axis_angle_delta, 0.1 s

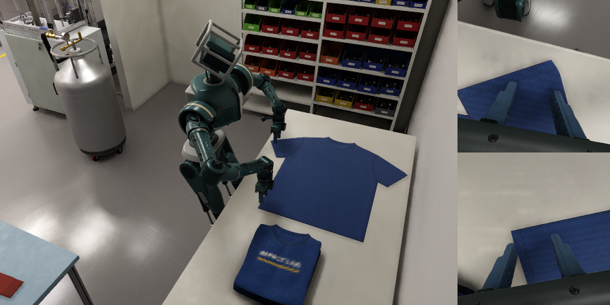R 378 -216 851, -1 0 -100, 0 100 0, 48. L 278 263 840, 0 0 -100, 0 100 0, 48. Base. Camera 802 -1417 2156, -35 70 -63, 90 43 -3

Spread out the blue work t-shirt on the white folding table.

right position: 0.0 0.1 -1.7; rotation: 0.55 -0.83 0.10 0.3
left position: -0.1 0.0 -0.4; rotation: 0.83 -0.56 -0.02 0.1
